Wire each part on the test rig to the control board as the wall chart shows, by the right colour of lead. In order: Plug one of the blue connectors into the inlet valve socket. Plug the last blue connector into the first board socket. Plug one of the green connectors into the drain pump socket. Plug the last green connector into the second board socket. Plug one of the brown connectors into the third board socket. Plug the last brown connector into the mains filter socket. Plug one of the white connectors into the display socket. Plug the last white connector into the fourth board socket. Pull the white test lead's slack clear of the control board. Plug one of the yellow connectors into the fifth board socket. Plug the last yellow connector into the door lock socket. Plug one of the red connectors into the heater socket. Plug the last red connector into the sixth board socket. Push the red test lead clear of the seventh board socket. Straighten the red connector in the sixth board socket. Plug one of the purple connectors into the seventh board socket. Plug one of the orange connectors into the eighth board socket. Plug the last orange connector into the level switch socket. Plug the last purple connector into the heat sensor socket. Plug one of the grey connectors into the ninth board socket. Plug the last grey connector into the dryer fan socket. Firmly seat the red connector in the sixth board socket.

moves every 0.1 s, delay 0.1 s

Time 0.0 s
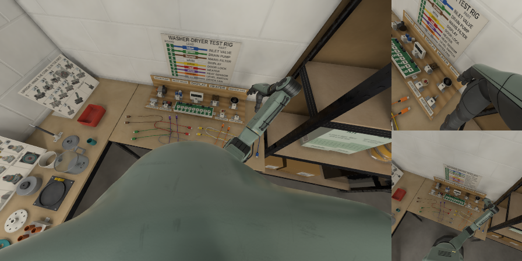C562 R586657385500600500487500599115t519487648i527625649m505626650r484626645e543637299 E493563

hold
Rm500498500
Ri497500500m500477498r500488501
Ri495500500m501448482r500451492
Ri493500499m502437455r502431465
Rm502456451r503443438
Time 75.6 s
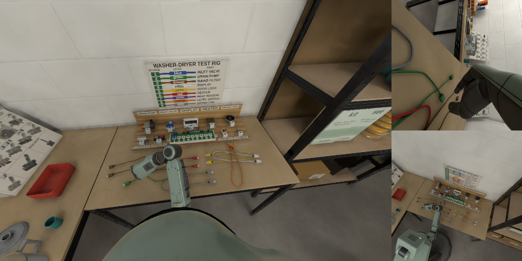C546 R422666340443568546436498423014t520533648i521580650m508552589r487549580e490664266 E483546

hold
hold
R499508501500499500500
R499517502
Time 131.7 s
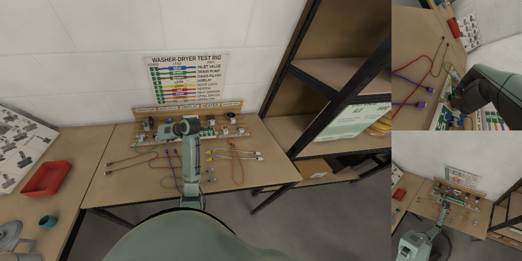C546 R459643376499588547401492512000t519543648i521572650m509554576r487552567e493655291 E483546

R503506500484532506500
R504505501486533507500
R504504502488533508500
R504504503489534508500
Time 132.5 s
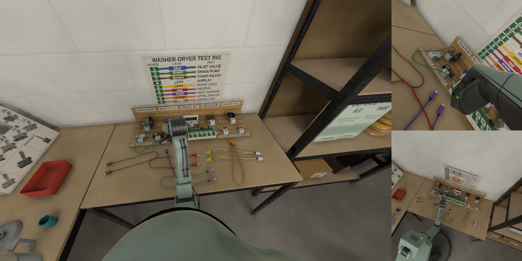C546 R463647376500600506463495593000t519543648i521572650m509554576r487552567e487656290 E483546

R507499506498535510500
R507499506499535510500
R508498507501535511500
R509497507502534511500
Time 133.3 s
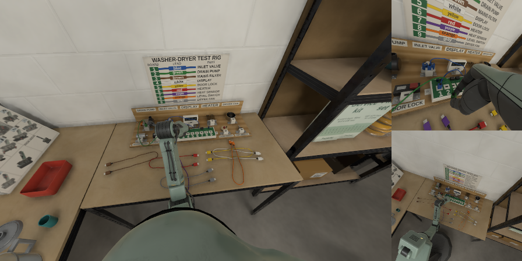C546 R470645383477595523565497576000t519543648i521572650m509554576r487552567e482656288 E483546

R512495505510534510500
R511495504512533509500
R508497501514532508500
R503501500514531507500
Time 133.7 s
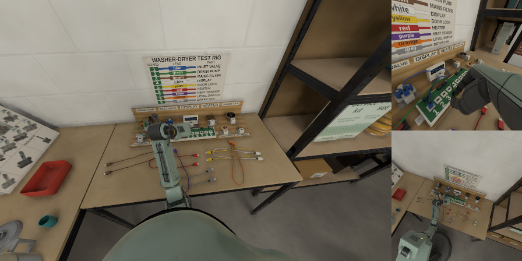C546 R475642386481585549594501535000t519543648i521572650m509554576r487552567e479656286 E483546

R491511501509524503500
R482520503504514500500
R482524507500506499500
R488522510
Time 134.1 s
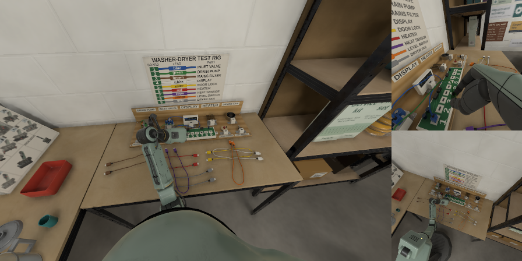C546 R471648387495578563600502505000t519543648i521572650m509554576r487552567e474656285 E483546

R494516510t504520493i504477491
R498510508t504523492i504475490
Rt504520493i504478491
Rt503512496i503485495m500501499
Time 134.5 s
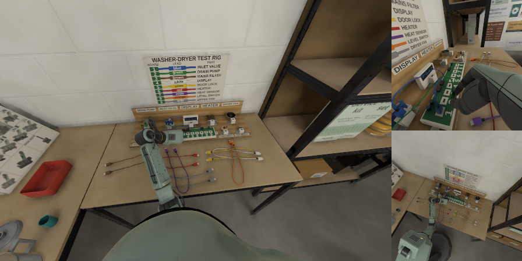C546 R469654391495578562600502504000t520543648i521572650m509554576r487552567e474656286 E483546

R500500500t502509497i502489496
hold
hold
Rt502511497
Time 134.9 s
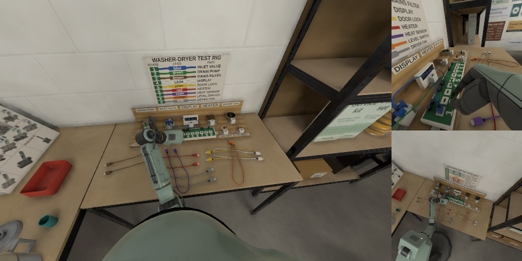C546 R469654392495578562600502505002t520542648i522572650m509555575r487552567e474656286 E483546

hold
hold
R500500505500499500500
R500500511
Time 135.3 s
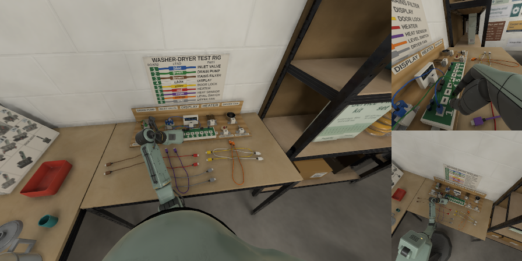C546 R469654392495578562600502505002t520542648i521572650m509555575r487552567e474656286 E483546

R500500516500498500500
R500501516
R500503513499498500500t502512496i502488496m500499501r500500501
R500504509t501511497i501489497
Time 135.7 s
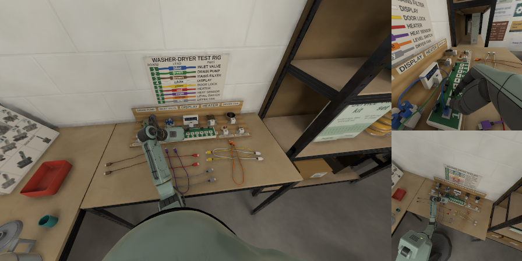C546 R469654398494579561600502507002t520542648i521572650m509555575r487552567e474653290 E483546

R500505505500499501500
R500505503
R500505501
R500506500
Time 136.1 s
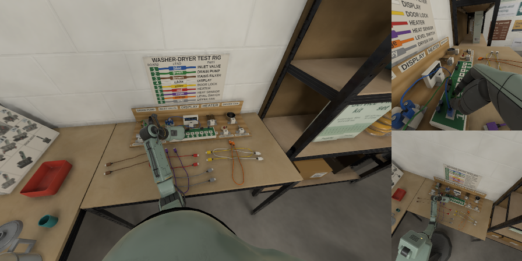C546 R469656401492579561600503509001t520543648i521573650m509554576r487552568e474653290 E483546

R499506500t501510497i502486496
R499505500t501512496i503483494
R499505500t500514495i503480493
R499506500t501517494i504478492
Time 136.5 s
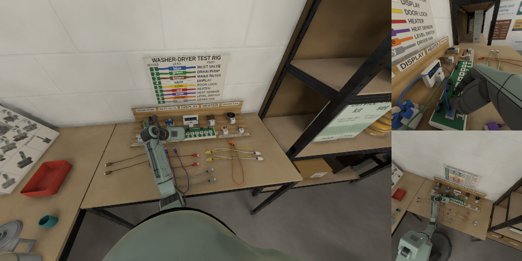C545 R469658401492579561600503509000t521544648i521573650m509554576r487552568e474654290 E483546

Rt500519493i504476491
Rt501522492i505474490
Rt500522492
hold
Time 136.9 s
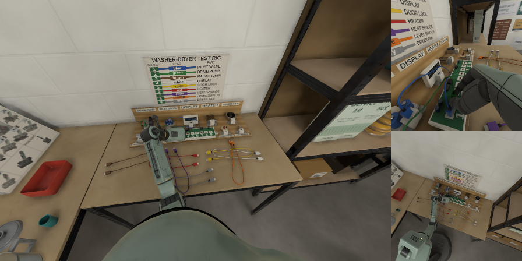C545 R469658400492579561600503509000t522544648i524572651m509554576r487552568e474654290 E483546

Rt500521492i501474489
R499504502
hold
hold
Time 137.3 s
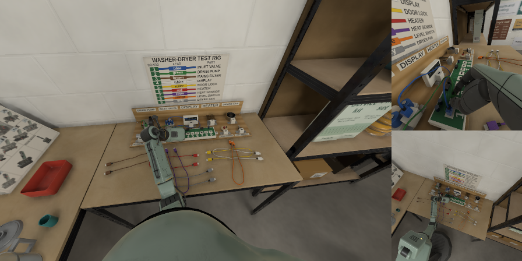C545 R469658401492579561600503509000t520544648i524572651m509554576r487552568e474654290 E483546

R498505501500506497500
R496505501500510495500
R497506502t503521492
R499507502499500498500
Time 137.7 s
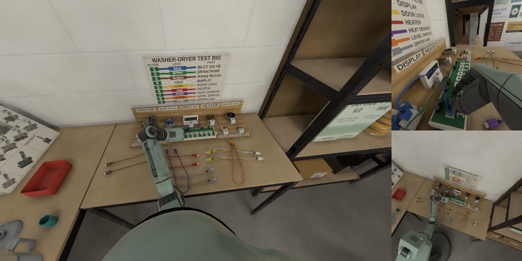C545 R468658400500578562600500500000t520544648i524572651m509554576r487552568e472652292 E483546

R501509502499496499500
R501511502499495500500
R501513502499495500500
R500515502499496499500t501522492
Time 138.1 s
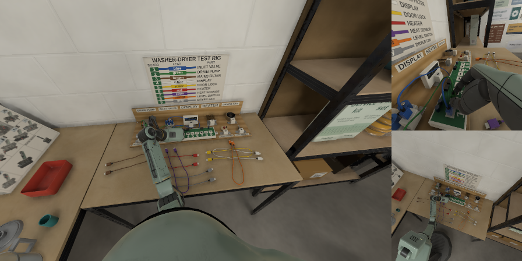C545 R468659401497578562600499506000t522544648i524572650m509554576r487552568e473654290 E483546

R500513503
R500513503
hold
hold
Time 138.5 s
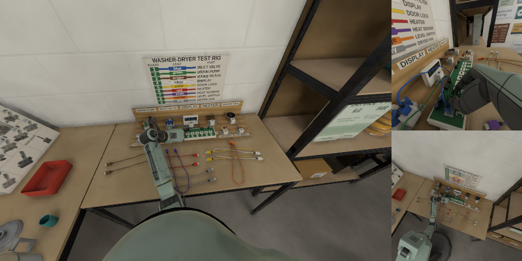C545 R469660401496578563600499508000t522544648i524572650m509554576r487552568e474655289 E483546

R500507502
R500503502
R499500502
R500499502
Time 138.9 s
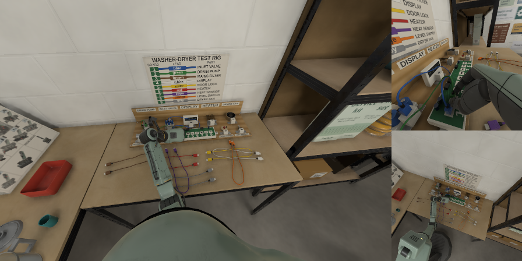C546 R469660400496578562600499508000t521544648i524572650m509554576r487552568e474654289 E483546

R500499501
hold
R500499501500500500500
hold
hold
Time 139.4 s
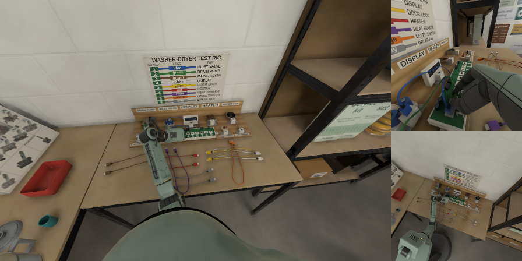C546 R469659400496579561600499509000t520544648i524572650m509554576r487552568e474654289 E483546

R500502500t504523491i502475490
R500504500t503517494i501481493
R500505501t501506498i500493498
R500504501t499500500i499500500
R501504501499498500500t499499500i501500500
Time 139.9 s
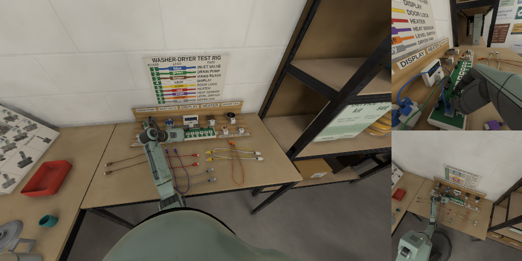C545 R469660401496578562600499509001t521543648i523573651m509554576r487552568e474654289 E483546

R501503501499497500500t499499500i501500499
R502502500500497499500t499498500
R502501500500497499500t499496500i500502499
Rt498496500
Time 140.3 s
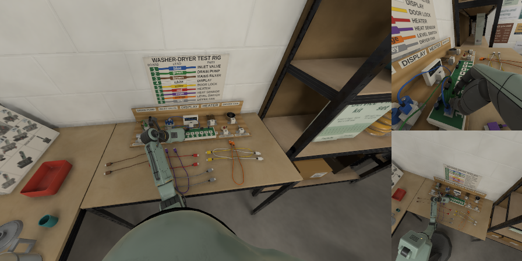C546 R469660400493579562599499513003t522542648i524574650m509554576r487552568e475655287 E483546

hold
R500501500t498497500i500500501
hold
R499499499t497497500i500499500
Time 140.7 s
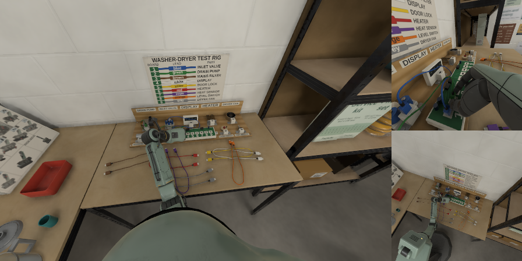C546 R469660400493579561599499514006t521540647i524576651m509554576r487552568e475655287 E483546

R497490494t497497501
R493480487500499500500
R482473479499493498500
R471473474497486495500t501500500m500500501r500499501
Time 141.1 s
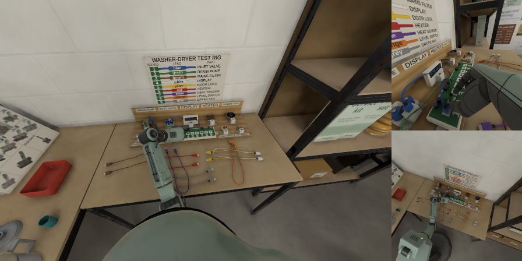C546 R465652394491579560598498518009t518537648i524576650m509554576r487552568e474656286 E483546

R462478472496479494500i498500500m500499506r500498505
R456484473496475493500t501498500i497502500m500498509r500497508
R452489475495473492500t500496500i497504500m499499509r500497508
R450492476495473492500m499500507r500499506
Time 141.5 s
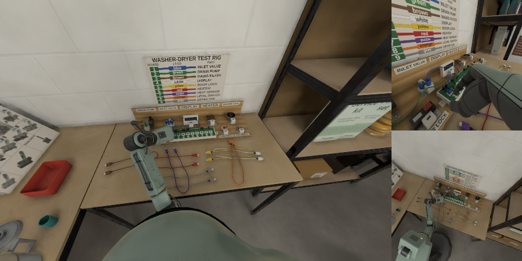C546 R446645382480584550585490551011t519535648i521578650m508552585r487549576e470657280 E483546

R449496477495472493500m500500503r500500504
R449498478494471493500m500501503
R448500479494471492500
R448502479495471492500
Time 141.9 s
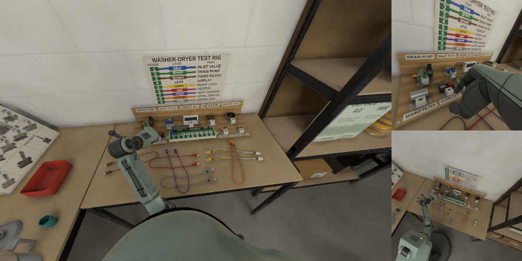C546 R424644372474591533555486582014t519533648i521580650m508552589r487549579e466657278 E483546

R447503480495471493500
R447504480495471493500
R447507481494471492500
R446510481494470492500
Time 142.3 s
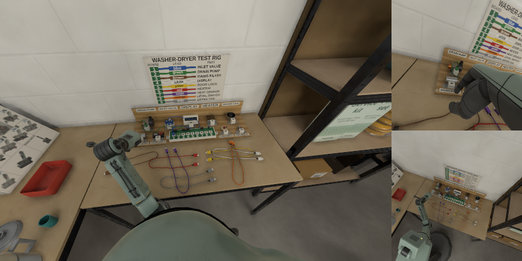C546 R401646362476596514514489598014t519533648i521580650m508553590r487549579e460654279 E483546

R448514482494469493500
R451517483495470493500
R461519486496476494500
R472520490496482496500
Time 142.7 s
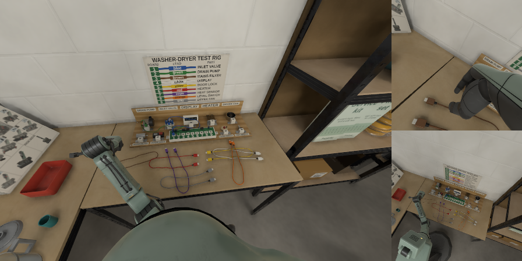C546 R381654354486599498471498596014t519533648i521580650m508553590r487549579e453650281 E483546

R484517495498490499500
R494513498
R499508499
hold
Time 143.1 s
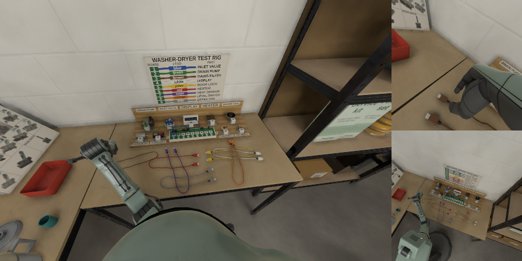C546 R376660352487599495463500593014t519533648i521580650m508553590r487549579e453650281 E483546

hold
hold
hold
R494505498
R488510495
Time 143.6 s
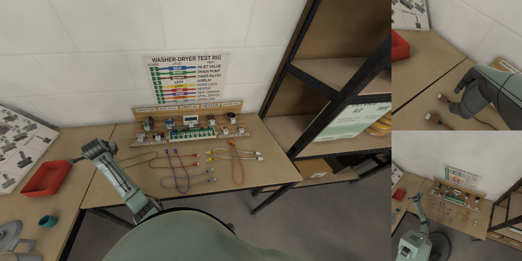C546 R375661352487599495463500593014t519533648i521580650m508553590r487549579e453651280 E483546

R488514495
R491515496
R496512498500501500500
R499508499
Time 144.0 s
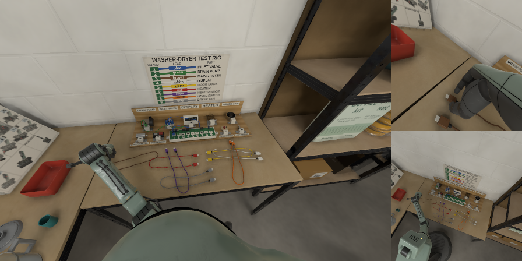C546 R371666350487599495463500593014t519533648i521580650m508553590r487549579e453651278 E483546

R500505500
hold
R500500500
Ri500498500
Rt501501500i500497499
Rt501505499i501494498m500500498r500500498
Rt501502500i500499500m500499500r500500501
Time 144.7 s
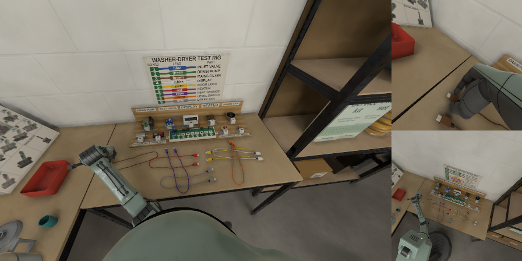C546 R371668350487599495464500593012t519534648i521577650m508553590r487549579e453651278 E483546

Rt500501500i500499500r500500501
Rt500503499i500496499m500500498r500500498
Rt500499501i500501501m500501500r500499500
Rt500501501i500499501r500500501
Rt500502501i500499501m500500502
Rt500504500i500495500
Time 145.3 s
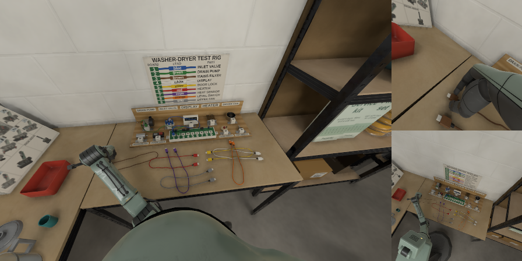C546 R371668350487599495464500593008t520537649i521575650m508553589r487548580e453651278 E483546

Rt499505500i500495500
Rt499504500i500495500
Rt500502499i500498499
Rt501505498i501494498m500500498r500500498
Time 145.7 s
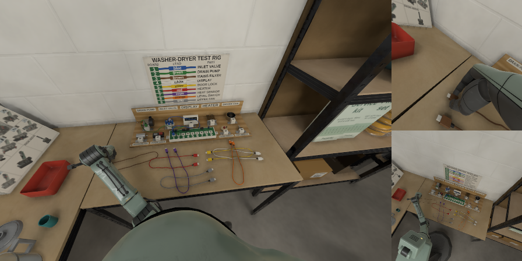C546 R371668350487599495464500593003t519540649i521572651m508552590r487549580e453651278 E483546

Rt501509497i501491497m500499496r500500496
Rt501510497
Ri501490497m500500496r500500496
Rm500500496r500500497
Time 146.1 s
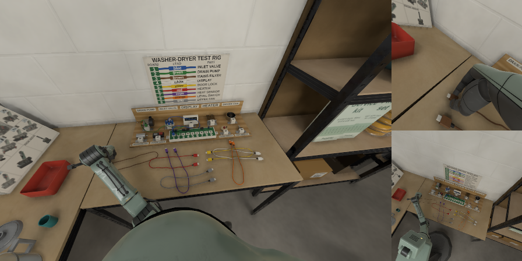C546 R371668350487599495464500593002t519541648i521571650m508552586r487549576e453651278 E483546

Rm500500496r500500497
Rm500500496r500501497
hold
R500498500m500500496r500501497
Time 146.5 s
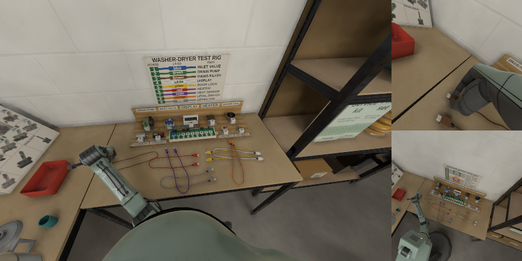C546 R371668350487599495464500593002t519541648i521571650m508552581r487549572e453651278 E483546

R499492503500505500500
R498487507500511500500m500501497r500501497
R496488512500521500500
R494492517500529500500
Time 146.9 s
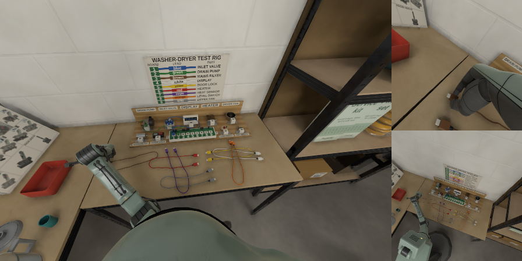C546 R371664352486599497475500597002t519541648i521571650m508553577r487550569e448648280 E483546

R494496519500533500500t502509498m500501499r500501499
R493499520500534499500
R494502520500533499500
R494505517501530499500
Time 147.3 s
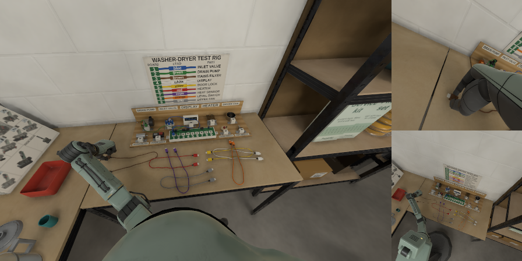C546 R368663361486599503525501597003t520540648i521571650m508554576r487552567e436638284 E483546

R496510512501522500500
R498512507500512500500
R500509503500505500500
hold
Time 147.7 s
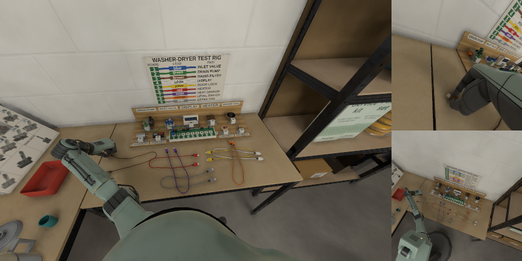C546 R366667366488599506550501586003t520540648i521571650m508554576r487552567e431632287 E483546

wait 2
Rt501508498i501493498
Rt500503499i500497499
Rt500499500i500501500
hold
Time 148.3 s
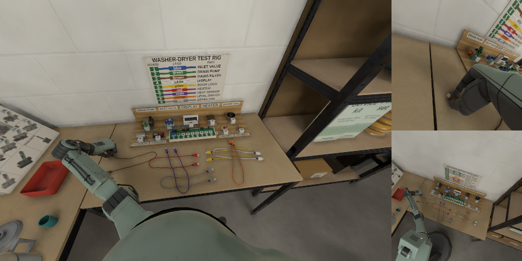C546 R366667366488599507551500586004t520540649i521571650m508554576r487552567e431632287 E483546

Rt500499500
Ri500501500
Rt500497500i499503500
Rt500494500i499506500m500500502r500499503
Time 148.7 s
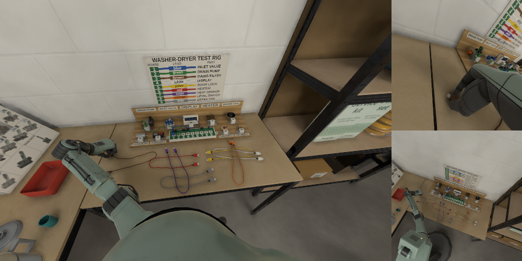C546 R366667366488599507551500586006t519538649i521573650m508554576r487552567e431632287 E483546

Rt500496500m500501505r500498507
Rm500499505r500497508
R500498500m500498509r500498507
R500488500499498499500r500499505
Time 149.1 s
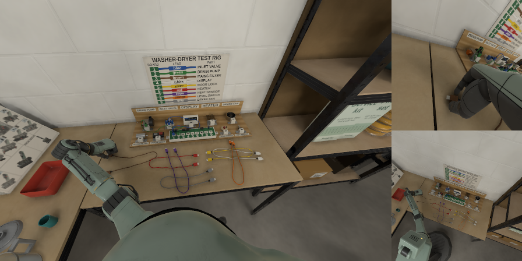C546 R366667366488599507551500586013t519534649i520579650m508554581r487549575e431632287 E483546

R500477501497495498500m499501504
R499476502491485495500m499500503r500500502
R499481503485475492500
R499485504484469492500m500500502
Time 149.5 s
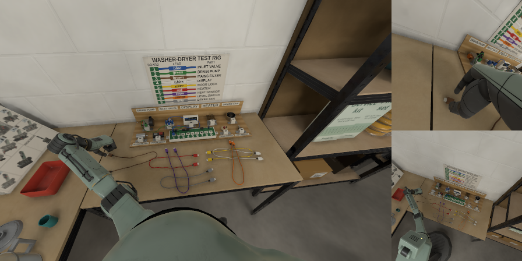C546 R366659366493600496536506593013t519534649i520579650m508552588r487548579e429626292 E483546

R499488503484467493500t500499500i500501500
R499490501486466495500m500500501
R499490501487465497500
R499492501489464499500
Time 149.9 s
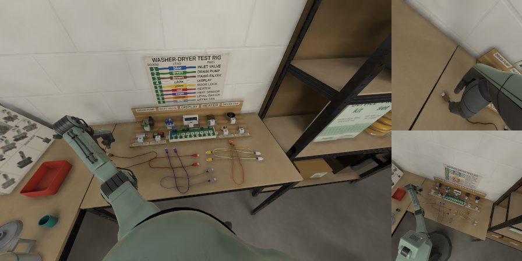C546 R367654366512596475488527596014t519533649i521580650m508552589r487548580e429619301 E483546

R499493500491464500500
R500495499492464502500
R500495499493463504500
R500495499496463505500
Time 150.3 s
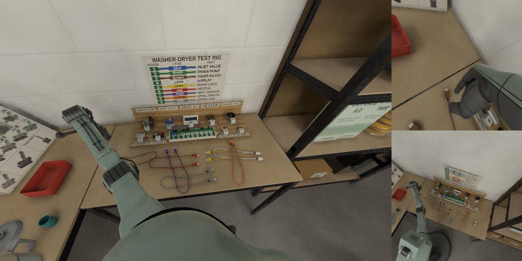C546 R367651366527592473440538571014t519533649i521580650m508552590r487548580e432614307 E483546

R500496498498464507500
R501496497499464509500
R502497497501464510500
R503498498503465511500
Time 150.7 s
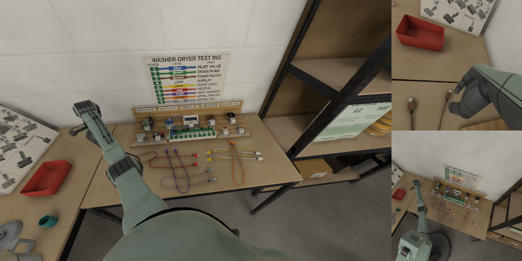C546 R367649365529595488408531526014t519533649i521580650m508552590r487548580e435614310 E483546

R503499497504465513500
R504499497506466514500
R505500497508468515500
R505502497509469516500
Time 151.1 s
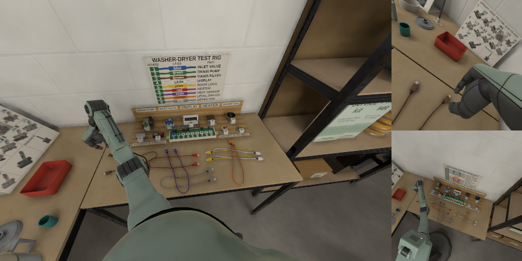C546 R368648365511599508404512476014t519533649i521580650m508552590r487548580e441620311 E483546

R505503498511469518500
R505505498513470519500
R506507498514472519500
R506509498515474520500
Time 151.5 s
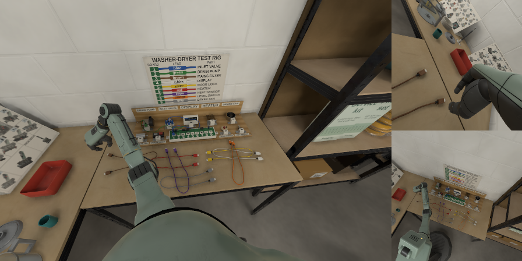C546 R368649364476594524424497436014t519533649i521580650m508552590r487548580e449628310 E483546

R506511498516476521500
R505514499516479519500
R503516500514484517500
R502516500508491510500
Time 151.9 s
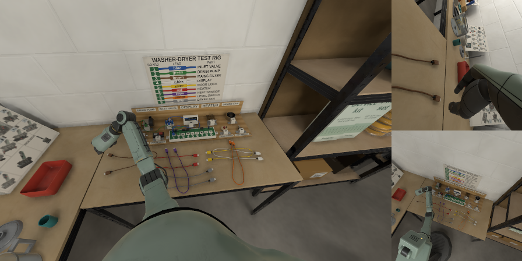C546 R369653364441575530451497413014t519533649i521580650m508552590r487548580e458637306 E483546

R501514500503496503500
R500508500
R500503500
hold
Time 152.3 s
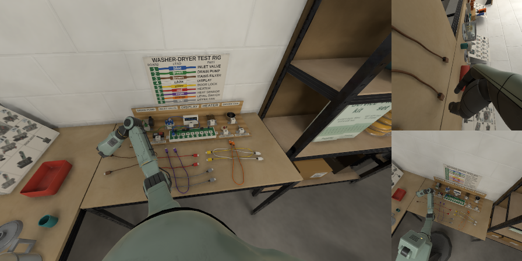C546 R369658364435569530457498410014t519533649i521580650m508552590r487548580e459638305 E483546

hold
hold
R500502500500496500500
R500505501500492500500
R500511503500488500500
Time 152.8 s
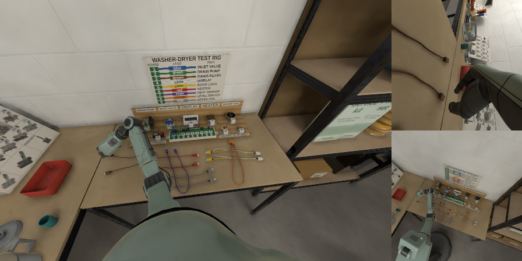C546 R369658364434570527460498408014t519533649i521580650m508552590r487548580e458636307 E483546

R499516503500487500500
R498517501500491500500
R498516500
R499512500
